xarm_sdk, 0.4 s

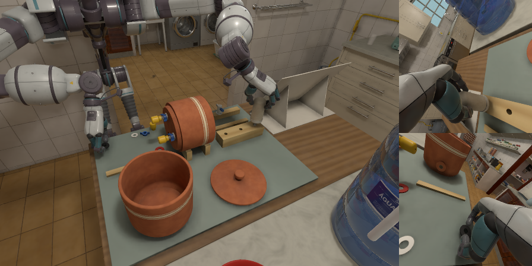R 618 -109 28, 0 0 -100, 92 -38 0, 16, tips 24 33 133, 26 82 135, 9 55 81. L 794 511 179, -27 28 -92, -70 -71 -1, 41, tips 21 -28 153, 30 -89 154, 5 -90 154. Base. Camera 1372 -52 656, -68 35 -64, 44 90 2
right.set_servo_cartesian([617.9, -108.8, 27.9, 179.9, 0.0, 67.4])
right.set_gripper_position(111)
right.move_thumb(24.5, 32.6, 133.4)
right.move_index(25.7, 81.9, 135.4)
right.move_middle(9.0, 55.2, 81.1)
left.set_servo_cartesian([793.5, 510.8, 179.3, -179.5, 22.9, -44.5])
left.set_gripper_position(292)
left.move_thumb(21.4, -28.2, 152.7)
left.move_index(29.9, -88.7, 154.0)
left.move_middle(5.2, -90.2, 154.3)
base.move(0.0, 0.0, 0.0)

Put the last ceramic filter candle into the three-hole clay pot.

right.set_servo_cartesian([624.5, -75.0, 90.7, 184.9, -9.1, 65.7])
right.set_gripper_position(83)
right.move_thumb(23.5, 33.6, 132.4)
right.move_index(26.7, 76.9, 133.3)
right.move_middle(9.0, 55.3, 81.1)
left.set_servo_cartesian([786.2, 503.1, 234.8, -182.3, 16.9, -47.7])
left.set_gripper_position(188)
left.move_thumb(24.4, -58.2, 143.7)
left.move_index(29.9, -68.7, 149.0)
left.move_middle(5.8, -77.6, 150.5)
base.move(-0.2, -0.1, 0.0)
